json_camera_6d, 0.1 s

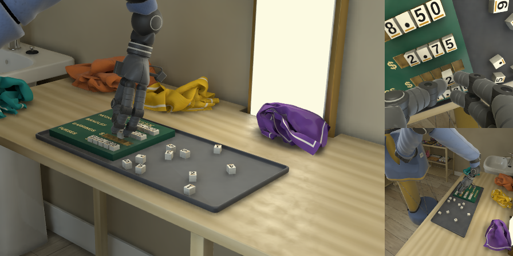R -177 -6 1572, -26 96 9, 43 20 -88, 7, tips 0 -15 177, 15 16 179, -15 13 178. Base. Camera 629, 2 -93 -36
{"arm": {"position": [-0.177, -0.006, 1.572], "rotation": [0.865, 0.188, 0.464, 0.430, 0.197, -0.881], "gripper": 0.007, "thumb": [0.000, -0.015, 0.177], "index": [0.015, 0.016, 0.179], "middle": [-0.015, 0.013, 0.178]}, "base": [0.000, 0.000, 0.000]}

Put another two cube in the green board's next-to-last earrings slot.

{"arm": {"position": [-0.177, -0.004, 1.572], "rotation": [0.865, 0.193, 0.463, 0.427, 0.202, -0.882], "gripper": 0.000, "thumb": [0.000, -0.012, 0.176], "index": [0.015, 0.012, 0.178], "middle": [-0.015, 0.013, 0.178]}, "base": [0.000, 0.000, 0.000]}
